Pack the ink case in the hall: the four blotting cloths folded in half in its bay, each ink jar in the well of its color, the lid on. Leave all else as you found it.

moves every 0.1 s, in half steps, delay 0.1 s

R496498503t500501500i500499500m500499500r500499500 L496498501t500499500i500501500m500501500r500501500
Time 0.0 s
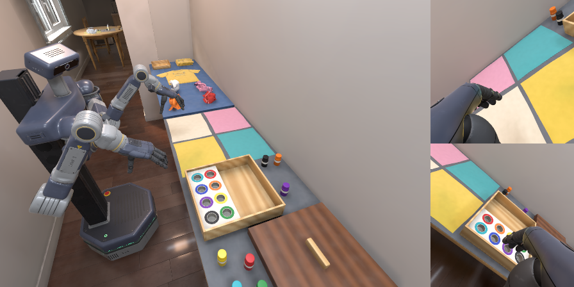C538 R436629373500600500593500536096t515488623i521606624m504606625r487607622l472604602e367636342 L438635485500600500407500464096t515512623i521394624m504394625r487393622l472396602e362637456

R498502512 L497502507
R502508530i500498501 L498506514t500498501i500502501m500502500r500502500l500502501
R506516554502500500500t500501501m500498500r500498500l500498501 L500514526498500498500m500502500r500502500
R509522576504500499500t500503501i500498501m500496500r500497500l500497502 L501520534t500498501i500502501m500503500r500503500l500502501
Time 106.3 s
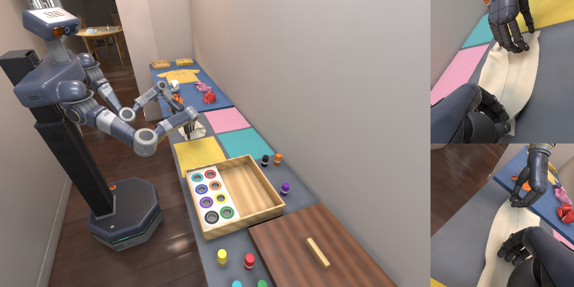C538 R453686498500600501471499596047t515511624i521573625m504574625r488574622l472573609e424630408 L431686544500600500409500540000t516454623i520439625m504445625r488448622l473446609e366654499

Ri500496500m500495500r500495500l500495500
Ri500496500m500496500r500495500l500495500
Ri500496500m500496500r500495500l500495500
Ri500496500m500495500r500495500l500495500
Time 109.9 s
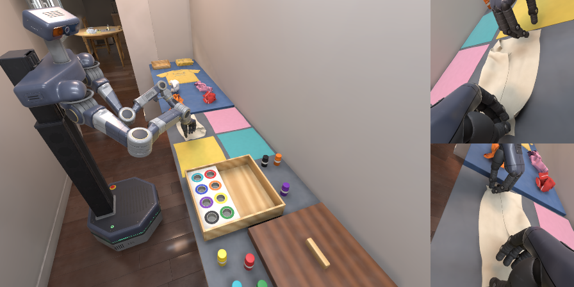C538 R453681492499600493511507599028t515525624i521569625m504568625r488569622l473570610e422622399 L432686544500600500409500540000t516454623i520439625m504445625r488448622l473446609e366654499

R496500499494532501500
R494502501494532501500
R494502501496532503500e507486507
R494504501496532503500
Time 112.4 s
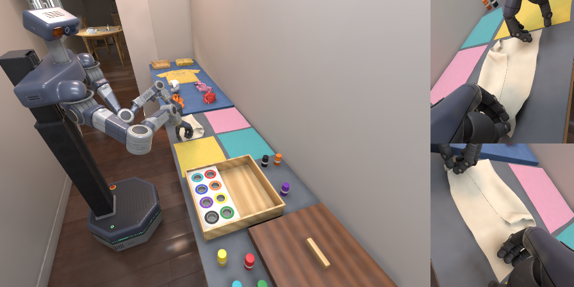C538 R446685490491599488562515577036t515521624i521574625m504572625r488573622l473575610e423619398 L427685543500600500409500540000t516454623i520439625m504445625r488448622l473446609e364656498

R469500492 L477496495
R469500492i500498500 L477496497
R469500492 L477496495
R469500492e497496494 L479498495
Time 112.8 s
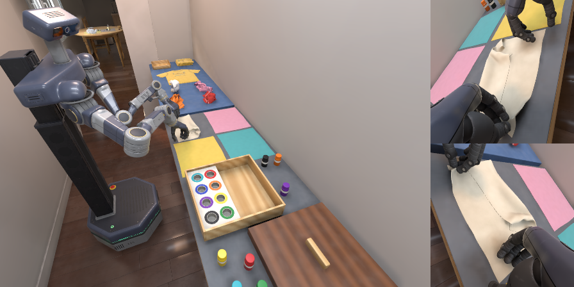C538 R439685488491599488562515577036t515521624i521573625m504572625r488573622l473575610e421620395 L423685542500600500408500540000t516454623i520439625m504445625r488448622l473446609e361657497

R467500493 L477498497
R469500492 L477496497e493500491
R469500494 L477496495
R469500494 L479496495
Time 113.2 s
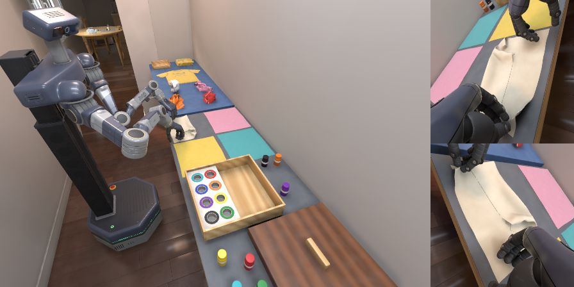C538 R432685486491599488562515577036t515521624i521572625m504572625r488573622l473575610e420620393 L418684541500600500409500540000t516454623i520439625m504445625r488448622l473446609e358659495

R469500492 L477496497
R469500492 L477496495
R471500492 L477498495
R475500494 L482498499
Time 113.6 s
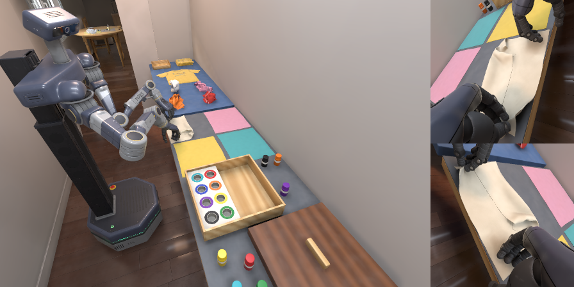C538 R426685484491599488562515577036t515521624i521572625m504572625r488573622l473575610e418621391 L413683540500600500409500540000t516454623i520439625m504445625r488448622l473446609e355660494

R481500497 L488498498
R490500499i501499500 L492498499
hold
hold
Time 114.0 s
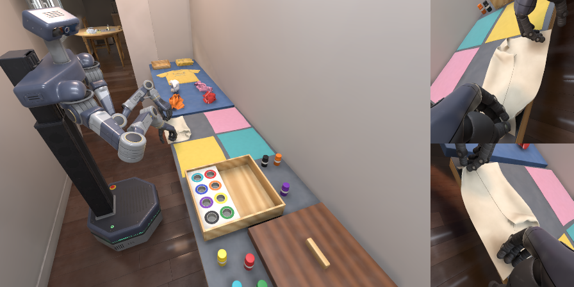C538 R423685484491599488562515577036t515521624i521572625m504572625r488573622l473575610e418622391 L411683540500600500409500540000t516454623i520439625m504445625r488448622l473446609e354660493

hold
hold
Re490528499
Re475564497
Re464584501
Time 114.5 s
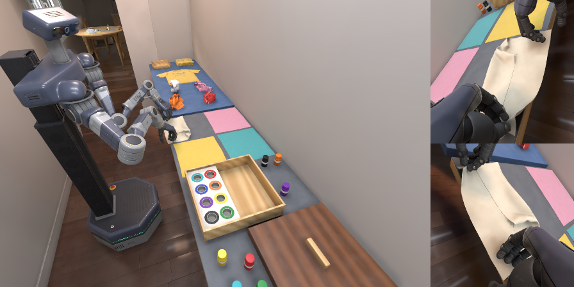C538 R423685484491599488562515577036t515521624i522571625m504572625r488573622l473575610e417624391 L411683540500600500409500540000t516454623i520439625m504445625r488448622l473446609e354660494

Ri499500500e460584506
Re457582512
Ri499501500e454580519
Ri500501500e453576525
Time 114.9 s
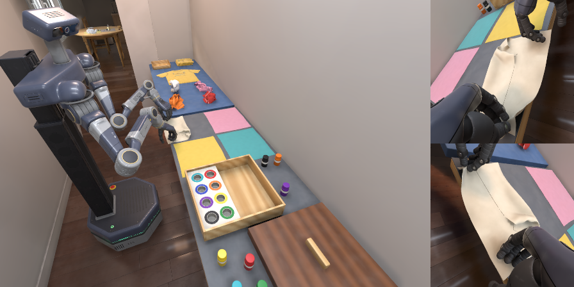C538 R423685484490599488562515577036t515521624i521572625m504572625r488573622l473575610e405647393 L411683540500600500409500540000t516454623i520439625m504445625r488448622l473446609e354661494

Re452572531
Re451568537
Re449562542
Re450556544
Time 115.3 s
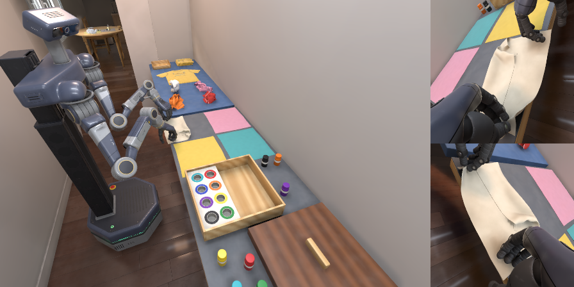C538 R423685484490599488562515577036t515521624i521572625m504572625r488573622l473575610e397658398 L411683540500600500409500540000t516454623i520439625m504445625r488448622l473446609e354661494

Re450550548
Re453544549
Re455536551
Ri500501500e457530551
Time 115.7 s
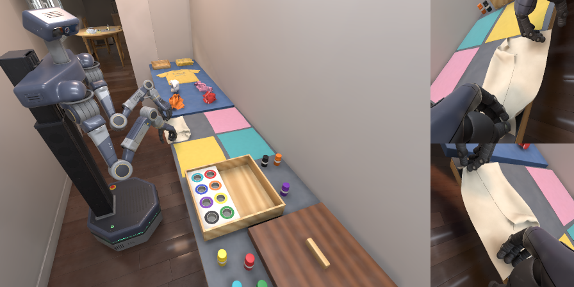C538 R423685484490599488562515577036t515521624i521572625m504572625r488573622l473575610e386670408 L411683540500600500409500540000t516454623i520439625m504445625r488448622l473446609e354661494

Re460526548
Re466520543
Re471516540
Ri500501501e475512536
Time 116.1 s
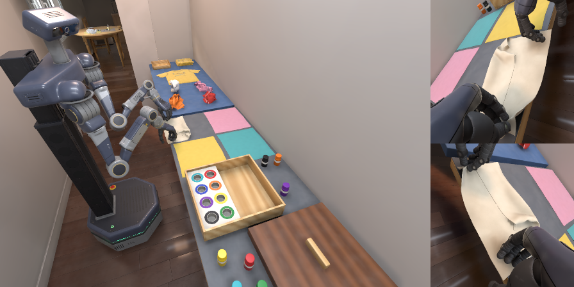C538 R423685484490599488562515577036t515521624i521572625m504572625r488573622l473575610e377676418 L411683540500600500409500540000t516454623i520439625m504445625r488448622l473446609e354661494

Re478508531
R498500500e480506529
Re482506527
R496502499502500498500i501502500
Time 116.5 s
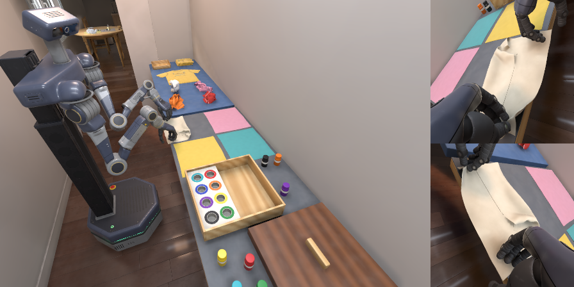C538 R423685484491599488562515577036t515521624i521572626m504572625r488573622l473575610e371678427 L411683540500600500409500540000t516454623i520439625m504445625r488448622l473446609e354661494

R492504497507500493500
R487506494514500488500
R485506492522500485500
R485508494526500482500
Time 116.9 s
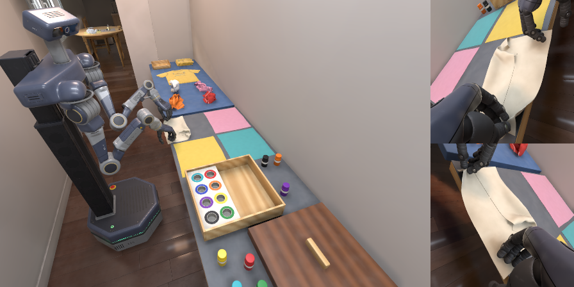C538 R422686483497600496563505578037t515521624i521574626m504572625r488573622l473575610e362679428 L411683540500600500409500540000t516454623i520439625m504445625r488448622l473446609e354661494

R487510496527500478500i500499499
R489508495529498476500i500499499
R490508497529498478500i500499499e393466530
R493510497529500478500i500499500e413464517
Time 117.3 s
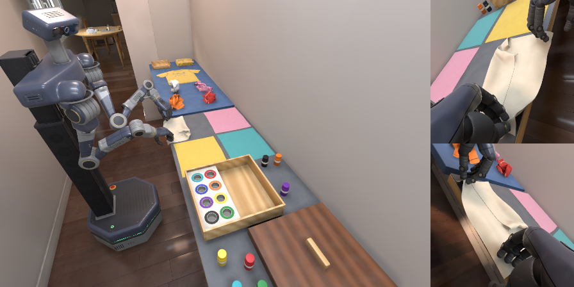C538 R420688482513598517560478577037t515521624i521573625m504573625r488573622l473575610e335676435 L411683540500600500409500540000t516454623i520439625m504445625r488448622l473446609e354661494

R495510497529502476500e428466504
R498510498529502476500e444472490
R498510498529500478500e459476480
R498510498529500478500e471480480
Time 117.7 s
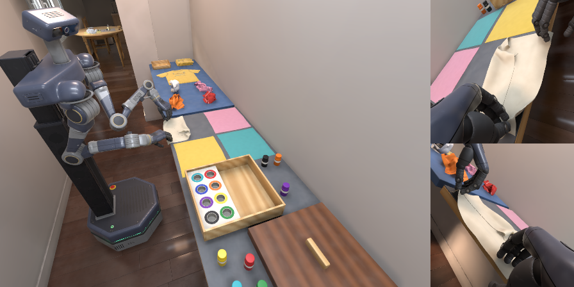C538 R420689483530588537555452569036t515521624i521572625m504572625r488573622l473575610e319669436 L411683540500600500409500540000t516454623i520439625m504445625r488448622l473446609e354661494

R500510500527500480500m500500501
R500508500524500482500
R500506500520500485500
R500504500513502490500
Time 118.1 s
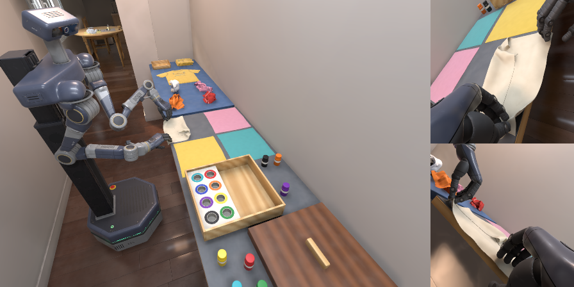C538 R420691483542574552546433558036t515521624i521572625m504572625r488573622l473575610e314666433 L411683540500600500409500540000t516454623i520439625m504445625r488448622l473446609e354660494

hold
hold
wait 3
R498498502t500503500i500497500m500497500r500497500l500497500
R499496504t500506499i499498500m500497499r500494500l500494500
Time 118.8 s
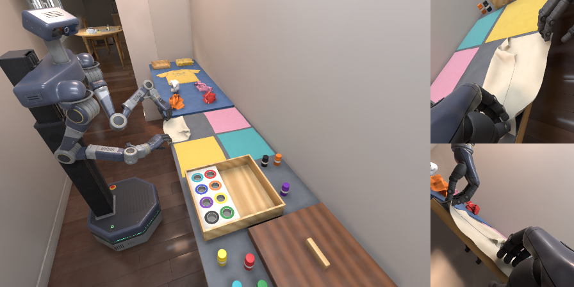C538 R421691483544571555545430555036t515521624i521572625m504572626r488573622l473575610e313665434 L411683540500600500409500540000t516454623i520439625m504445625r488448622l473446609e354660494

R501494504t500503500i500498500m500496499r500496500l500498500
R501494504t500504500i500496500m500494500r500494500l500495500
R503494504l500495500
R503494504t500503500i500493500m500495500r500494500
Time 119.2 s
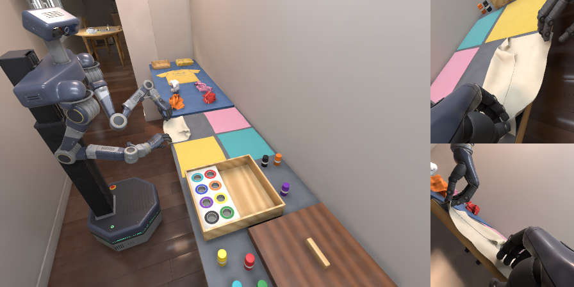C538 R421690483544571555545430555028t515526624i521569625m504568625r488568622l472571610e313666434 L411683540500600500409500540000t516454623i520439625m504445625r488448622l473446609e354660494

R501494504t500503500i500496500m500495500r500495499l500495500
R501494504t500507500i500496500m500495500r500494499l500494500
R503494504t500504500i500496500m500495500r500496500
R503494504t500504500i500496500m500495500r500495500l500494500
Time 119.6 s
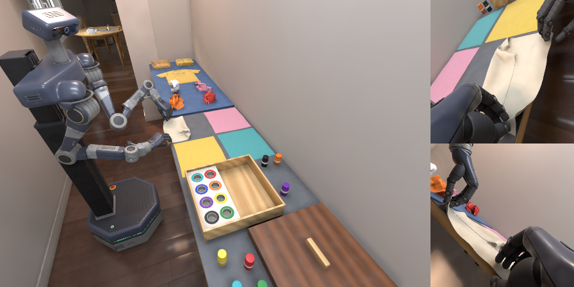C538 R422689484544571555545430555015t515531624i521563625m504561625r488559621l472562610e314666433 L411683540500600500409500540000t516454623i520439625m504445625r488448622l473446609e354660494

R501494504t500504500i500496500m500495500r500495500l500494500
R501494504i500496500m500495500r500495500l500494500
Rt500504500i500496500m500494500r500495500l500494499
Rt500504500i500495500m500494500r500495500l501494499
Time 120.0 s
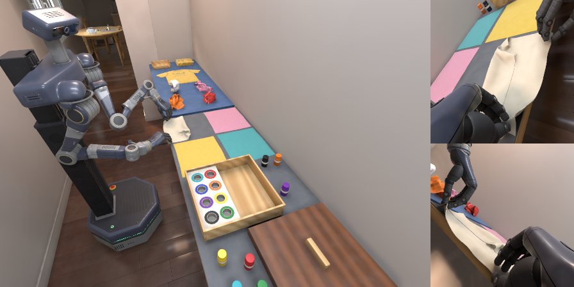C538 R422688485544571555545430555006t515535624i521558625m504556626r488554622l472556610e315667433 L411683540500600500409500540000t516454623i520439625m504445625r488448622l473446609e354660494

Rt500504500i500495500m500494499r500495500l501495500
Rt500505500i500495500m500493499r500496500
Rt499505500i500495500m500497499r500497500
R498504500500500500500t499506500i500495499
